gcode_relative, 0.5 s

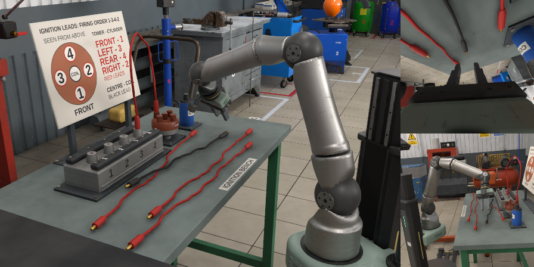R 83 -533 914, -53 -33 -78, 35 -93 16, 31. Base. Camera 832 754 1397, -43 -83 -35, -89 46 0

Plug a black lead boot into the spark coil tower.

G91 G1 X-8.6 Y-7.8 Z-45.4 A2.0 B6.6 C4.2 S31.4
